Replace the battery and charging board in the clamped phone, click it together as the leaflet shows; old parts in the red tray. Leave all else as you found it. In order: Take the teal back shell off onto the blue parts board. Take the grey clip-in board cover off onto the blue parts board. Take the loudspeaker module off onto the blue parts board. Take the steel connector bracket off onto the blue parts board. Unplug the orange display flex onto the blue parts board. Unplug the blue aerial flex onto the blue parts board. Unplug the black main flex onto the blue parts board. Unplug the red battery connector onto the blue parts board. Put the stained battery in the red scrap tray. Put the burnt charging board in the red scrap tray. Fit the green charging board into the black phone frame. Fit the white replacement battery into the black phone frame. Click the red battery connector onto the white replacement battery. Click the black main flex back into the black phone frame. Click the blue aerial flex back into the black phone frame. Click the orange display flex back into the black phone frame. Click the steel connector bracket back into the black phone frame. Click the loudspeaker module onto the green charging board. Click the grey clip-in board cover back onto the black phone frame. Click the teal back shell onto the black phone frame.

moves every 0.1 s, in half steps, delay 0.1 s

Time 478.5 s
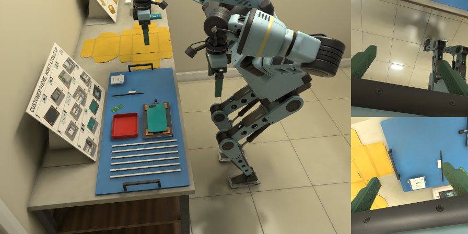C543 R465655546500600500510500400110e489618618 L528651453500600500492500600110e600617434

hold
B500501500
B501503501
B501507502
B502510503
B503514503
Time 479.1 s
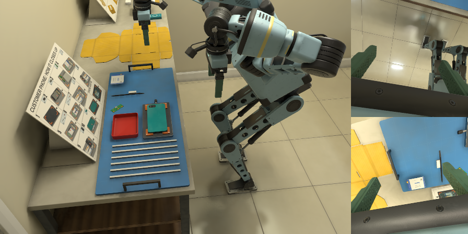C543 R465655545500600499510499400110e489618616 L528651452500600500491500600110e600617433

B503517504
B503520505
B504522506
B505525507
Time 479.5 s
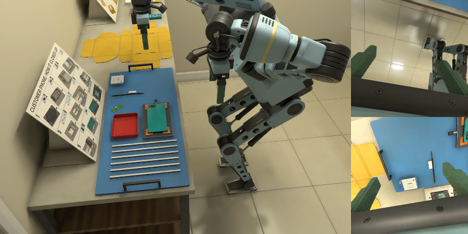C543 R464655536500600500511500401110e488618608 L528651444500600500490500600110e601617426

B505527507
B505530508
B506532508
B506534509
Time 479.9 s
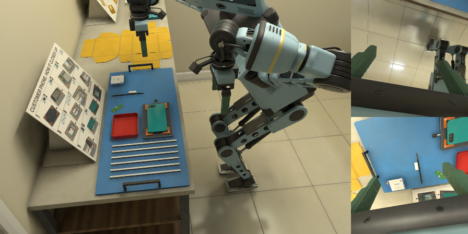C543 R464655521500600500513500401110e486618594 L530651431500600500488500599110e603617414

B507535509
B507537510
B507538510
B507538510
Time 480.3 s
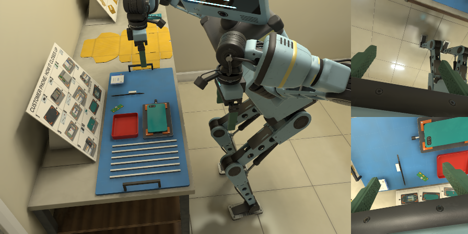C543 R464655502500600500516500401110e484618575 L532651414500600500485500599110e606617399

B507539510
B507539510
B507539510
B507538510
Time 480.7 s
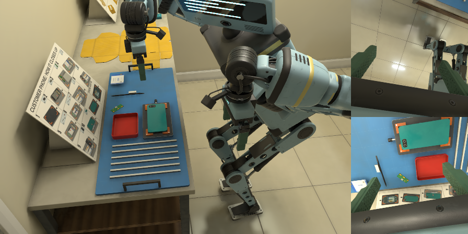C543 R464655481500600500519500402110e482618555 L536651395500600500482500598110e609617382

B506538510
B506537510
B506536510
B507534509
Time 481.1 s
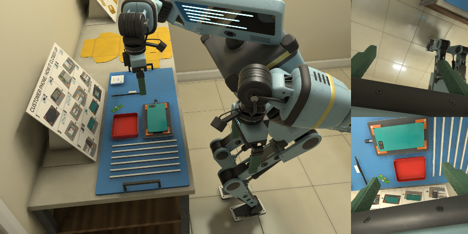C543 R466655461500600500522500402110e481618535 L540651376500600500479499598110e614617366

B506532508
B506530508
B505528508
B504525507
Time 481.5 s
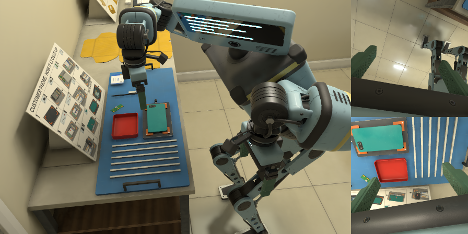C543 R467655443500600500525500403110e481618517 L543651361500600501477499597110e618617353

B504522506
B504520505
B503517504
B502514503
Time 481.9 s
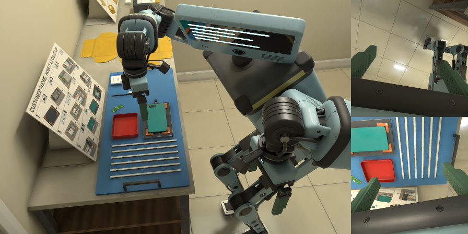C543 R469655431500600500526500404110e481618505 L546651350500600500475499597110e621617343

B502510503
B502507502
hold
hold
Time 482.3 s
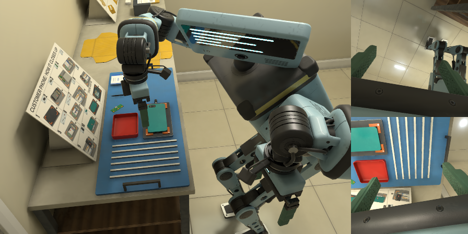C543 R469655425500600500527500404110e481618499 L548651344500600501474499597110e622617338

hold
E498500
E486501
E463502
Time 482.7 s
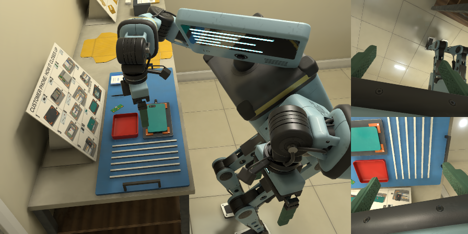C543 R469655425500600500527500404110e481618499 L547651345500600500474500597110e622617338

E432503
E401504
E375506
E355507
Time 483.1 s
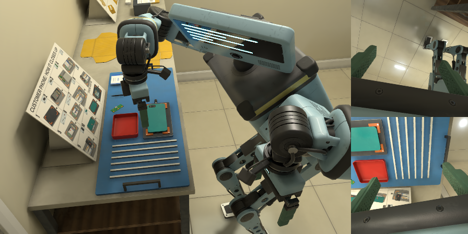C543 R469655425500600500527500404110e481618499 L547651344500600500474499597110e622617338

E344507
E341507
E348507
E363506
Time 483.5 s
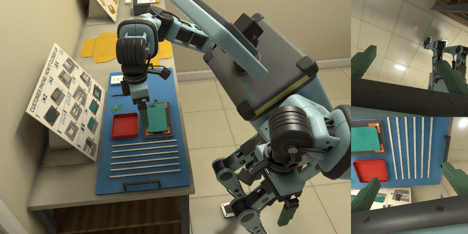C543 R469655425500600500527500404110e481618499 L547651344500600500474499597110e622617338

E386505
E416504
E450502
hold
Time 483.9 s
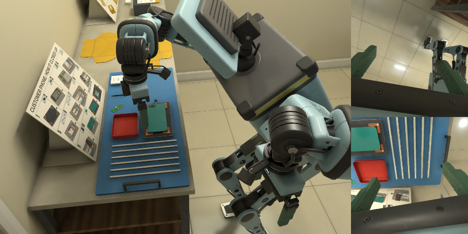C543 R469655425500600500527500404110e481618499 L547651344500600500474499597110e622617338

hold
hold
hold
hold
hold
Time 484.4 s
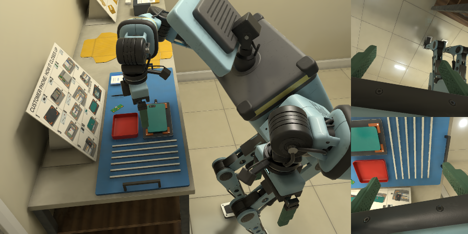C543 R469655425500600500527500404110e481618499 L547651344500600500474499597110e622617338

R501506510500514500478
R502512520500530500500
R503520535500546500500
R506528549500556500500
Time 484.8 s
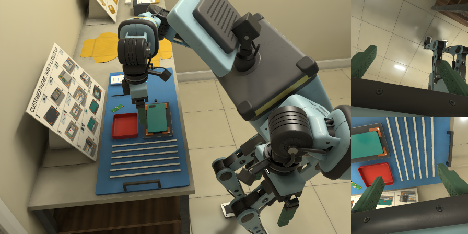C543 R470657427500600500512500401088e480618502 L547651344500600500474499597110e622617338

R507538561500562500500
R507544567500564500500
R508546569500564500500e487516576
R509546571499564498500
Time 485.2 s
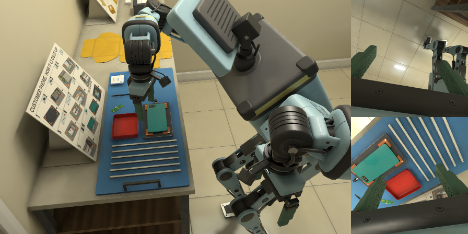C543 R471666441499600500466500406088e478618516 L547651344500600501474499597110e622617338

R508548569499564498500
R508548569500564500500e493530568
R507550567502564499500e494534565
R507554565502564499500
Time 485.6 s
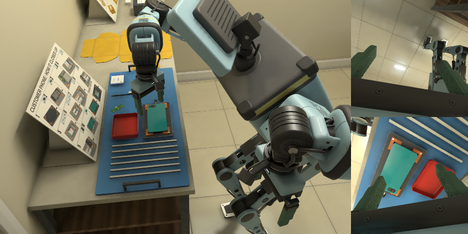C543 R473676456500600499426499433088e476623532 L548651344500600501474499597110e622617338

R506552557500564500500
R506550551500562500500
R505546540500552500500
R503540528500540500500
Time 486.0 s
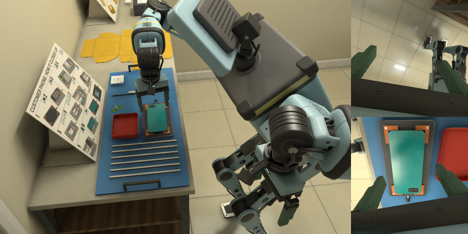C543 R474688468500600500404500473088e477628544 L547651344500600501474499597110e622617338

R501530515500526500500e504502511
R502522506502516499500e501500502
hold
R500502500500502500500
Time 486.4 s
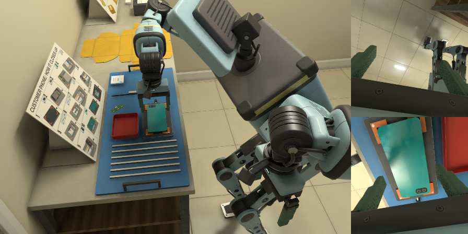C543 R474694471500600501400500491088e477630548 L547651344500600500474499597110e622617338

hold
R500500500
R500502500
R500514500
R503526501500498500500
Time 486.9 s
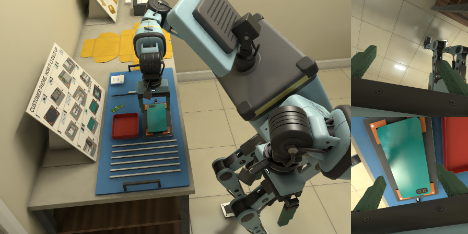C543 R474694471500600500400500492088e477630548 L547651344500600500474499597110e622617338

R503530501
R500528500
R500524500
R500520500
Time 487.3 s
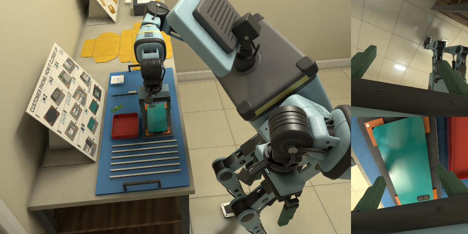C543 R475700471500600500400500491088e476633547 L547651344500600500474499597110e622617338

R500512500
R500508500
hold
hold
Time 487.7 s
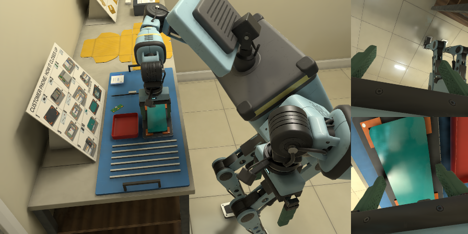C543 R475703471500600500400500491088e475634547 L547651344500600500474499597110e622617338

R500500500500500500472
hold
hold
hold
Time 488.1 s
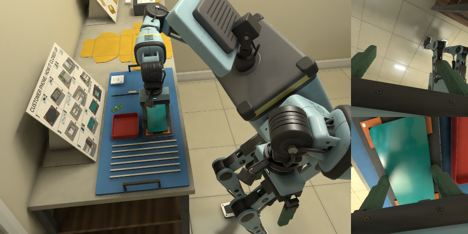C543 R475703471500600500400500491074e475635547 L547651344500600500474499597110e622617338

hold
R500498500
hold
R500494500
R500490500
R500484500
R500486500
R500484500
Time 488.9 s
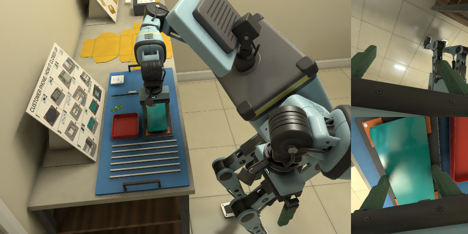C543 R475701471500600500400500491074e475634547 L547651344500600500474499597110e622617338

R500482500e505486503
R500488500e505486503
R500496500
hold
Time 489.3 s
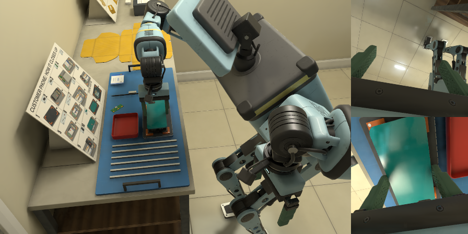C543 R475698471500600500400500491074e476632548 L547651344500600500474500597110e622617338

hold
R494498487
R487498473
R478498452
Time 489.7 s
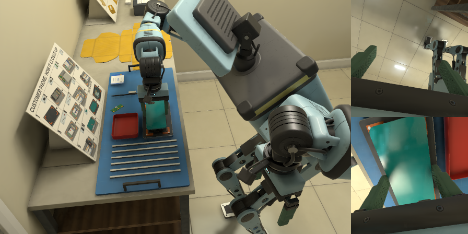C543 R474698469500600500400500491074e476631547 L548651345500600500474500597110e622617338

R470498436
R464500423
R460500416498500501500
R459500413
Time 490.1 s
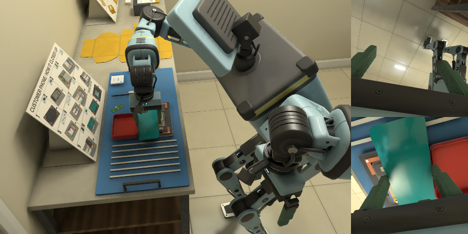C543 R467698455500600500400500491074e472632533 L547651344500600500474500597110e622617338

R459502413e494506411
R461504414e499506408
R460504416
R464508423
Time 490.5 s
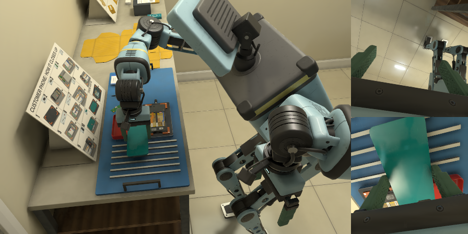C543 R458698436501600500400501491074e471634514 L547651344500600500474500597110e622616338

R467510433
R475514449
R483516468
R492520484
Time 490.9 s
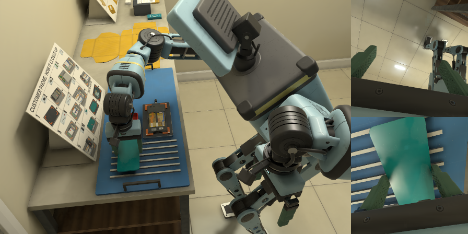C543 R452700423501600500400501491074e472638498 L547651344500600500474500597110e622616338

R496522495
R500520500
R501516502
R500510500
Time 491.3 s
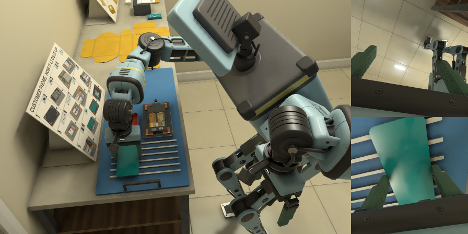C543 R452705422500600500400500491074e472641496 L547651344500600500474500597110e622617338

R500506500
hold
hold
R500502500500500500510
hold
